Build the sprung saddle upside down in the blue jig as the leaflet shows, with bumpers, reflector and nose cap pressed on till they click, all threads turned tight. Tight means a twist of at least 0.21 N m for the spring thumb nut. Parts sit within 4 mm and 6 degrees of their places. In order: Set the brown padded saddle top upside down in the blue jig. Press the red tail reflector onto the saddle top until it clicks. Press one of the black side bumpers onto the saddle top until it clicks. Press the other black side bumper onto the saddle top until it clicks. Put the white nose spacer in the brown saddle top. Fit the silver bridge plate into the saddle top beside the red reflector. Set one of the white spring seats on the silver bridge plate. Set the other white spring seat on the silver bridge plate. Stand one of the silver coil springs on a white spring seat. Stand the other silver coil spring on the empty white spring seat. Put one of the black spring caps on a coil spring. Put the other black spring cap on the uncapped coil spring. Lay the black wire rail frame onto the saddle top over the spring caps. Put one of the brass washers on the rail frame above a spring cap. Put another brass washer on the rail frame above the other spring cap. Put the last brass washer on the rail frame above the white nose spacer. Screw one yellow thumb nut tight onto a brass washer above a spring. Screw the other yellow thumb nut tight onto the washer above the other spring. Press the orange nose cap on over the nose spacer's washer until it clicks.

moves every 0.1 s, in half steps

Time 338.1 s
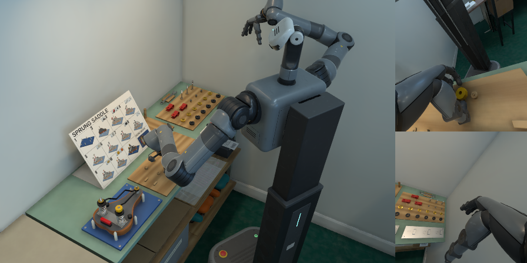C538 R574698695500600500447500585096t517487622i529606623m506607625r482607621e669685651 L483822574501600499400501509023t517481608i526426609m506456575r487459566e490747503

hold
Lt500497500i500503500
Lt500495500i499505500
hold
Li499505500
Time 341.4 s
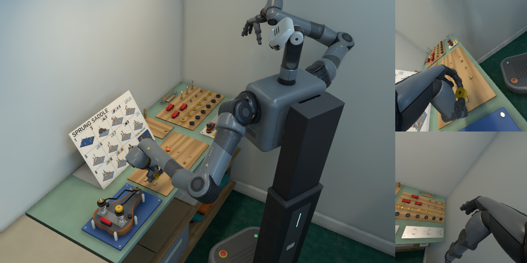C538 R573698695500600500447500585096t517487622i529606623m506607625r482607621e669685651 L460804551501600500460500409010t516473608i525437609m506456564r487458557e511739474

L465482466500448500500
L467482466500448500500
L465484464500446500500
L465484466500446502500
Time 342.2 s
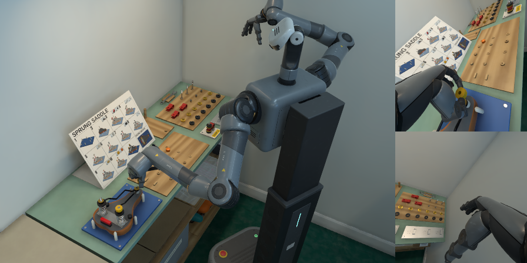C538 R574698695500600500447500585096t517487622i529606623m506607625r482607621e669685651 L445797537501600500540499408010t516473608i525437609m506456564r487458557e528740469

L465484466500446502500
L465482466498446502500
L465482468498444500500
L465484468500444500500
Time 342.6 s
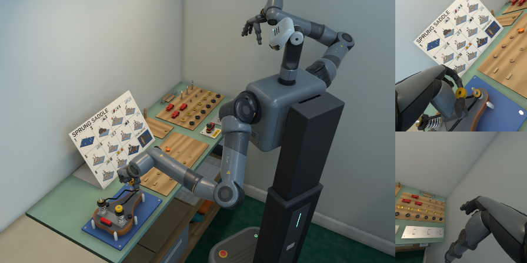C538 R574698695500600500447500585096t517487622i529606623m506607625r482607621e669685651 L437793529501600500574499433010t516473608i525437609m506455563r486457556e532744472

L465484466500446500500
L465484466498446500500
L465484466498446500500
L465484466498446500500
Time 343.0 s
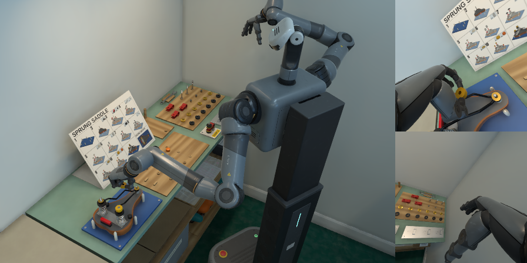C538 R574698695500600500447500585096t517487622i529606623m506607625r482607621e669685651 L429789522501600500595499468010t516473608i525437609m506455563r486457556e533750478

L465482466498446500500
L463482467498446500500
L465484466498446500500
L465484466498446500500
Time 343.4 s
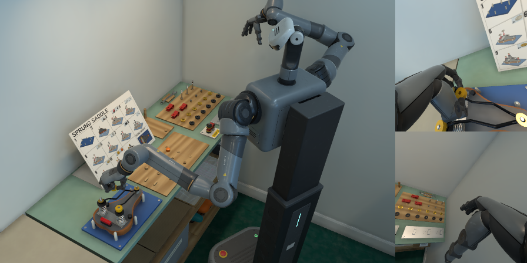C538 R574698695500600500447500585096t517487622i529606623m506607625r482607621e669685651 L421786514501600500600499509010t516473608i525437609m506455563r486457556e528756485

L465484468498446500500
L463484469498444498500
L465486468498446498500
L470492472498450500500
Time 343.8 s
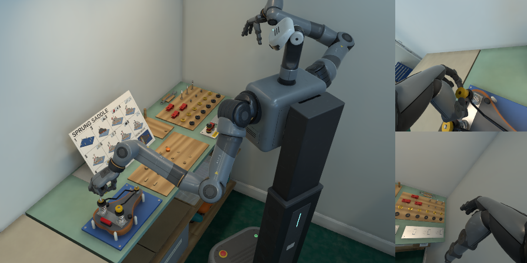C538 R574698695500600500447500585096t517487622i529606623m506607625r482607621e669685651 L414782507501600500587499548010t516473608i525437609m506455563r486457556e518759493

L481508482498468500500
L491520493
L497518496
L500510498
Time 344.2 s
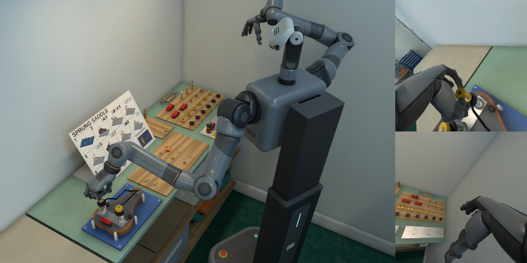C538 R574698695500600500447500585096t517487622i529606623m506607625r482607621e669685651 L411785504501600500580499560010t516473608i525437609m506455563r486457556e515759496

L500504500
L500502502500500500500
hold
Lt504492497
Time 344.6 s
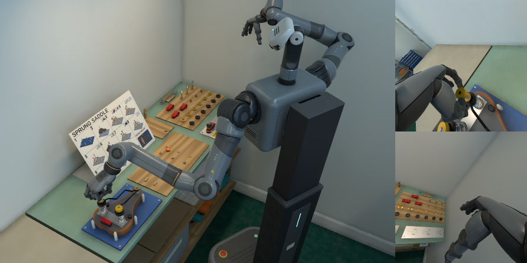C538 R573698695500600500447500585096t517487622i529606623m506607625r482607621e669685651 L411786504501600500580499560010t516473608i525437609m506455563r486457556e515760496

hold
hold
L500502500501500504500
L500506502501500506500
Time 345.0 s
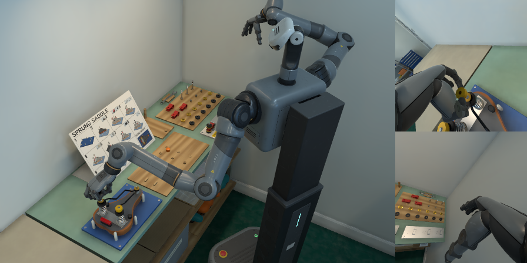C538 R573698695500600500447500585096t517487622i529606623m506607625r482607621e669685651 L411786504500600500580500560011t517473608i525437609m506455563r486457556e515760496

L500508502
L500508500
hold
L502504500
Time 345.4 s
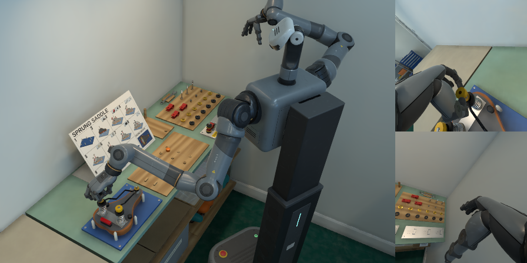C538 R574698695500600500447500585096t517487622i529606623m506607625r482607621e669685651 L411787505499600500580501560011t518473608i525437609m506455563r486457556e516760496

hold
L500504500500500500500
hold
hold
L500502500
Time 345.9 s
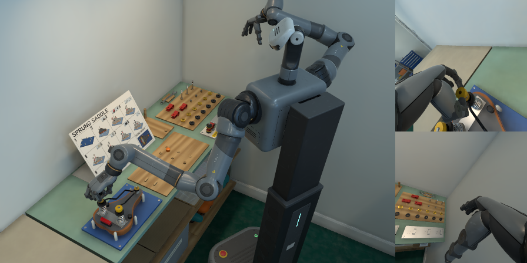C538 R574698695500600500447500585096t517487622i529606623m506607625r482607621e669685651 L411787505498600500580502560011t518473608i525437609m506455563r486457556e516760496

L500498500
L500496500
L500494498
hold
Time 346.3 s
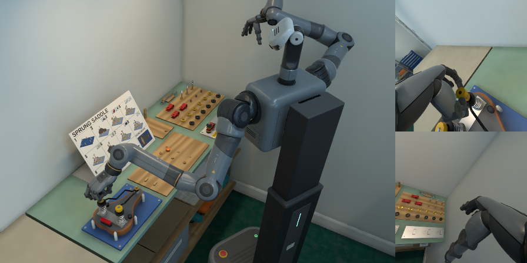C538 R573698695500600500447500585096t517487622i529606623m506607625r482607621e669685651 L411786504498600500580501560011t518473608i525437609m506455563r486457556e516760496

L500496500
hold
hold
hold
L502502500502500502500
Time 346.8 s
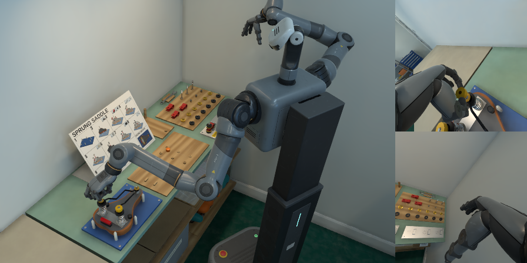C538 R573698695500600500447500585096t517487622i529606623m506607625r482607621e669685651 L411786505498600500580501560011t518473608i525437609m506455563r486457556e516760496

L502504500
L502506498502500502500
L500506500
L500504500t501492497
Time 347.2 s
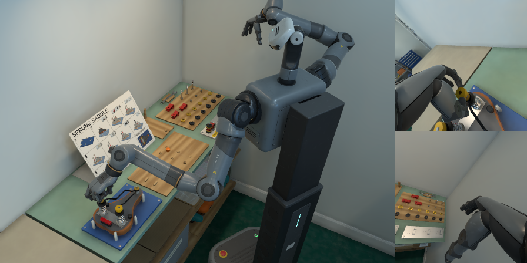C538 R574698695500600500447500585096t517487622i529606623m506607625r482607621e669685651 L411787505497600502580501560011t518473608i525437609m506455563r486457556e517761496

L500502500
hold
hold
hold
L500506500
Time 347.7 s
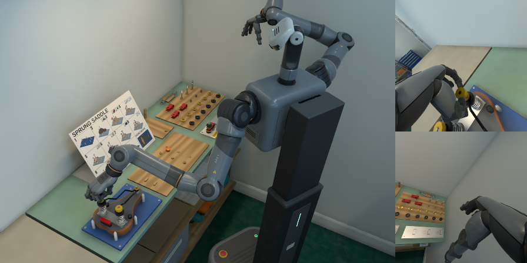C538 R574698695500600500447500585096t517487622i529606623m506607625r482607621e669685651 L411788504497600502580501560010t517473608i525437609m506455563r486457556e517761497

L500510500
L500512500
L500510500
L500508500
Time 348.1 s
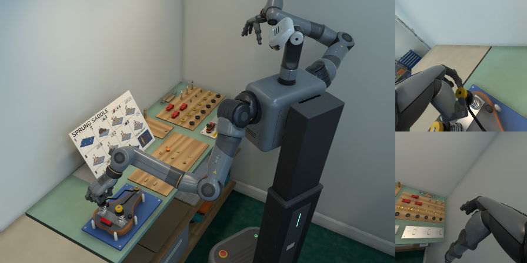C538 R573698695500600500447500585096t517487622i529606623m506607625r482607621e669685651 L411790504497600502580501560010t516473608i525437609m506455563r486457556e518761497

hold
hold
L500504500502508500500
L498504500502548500500e520482455
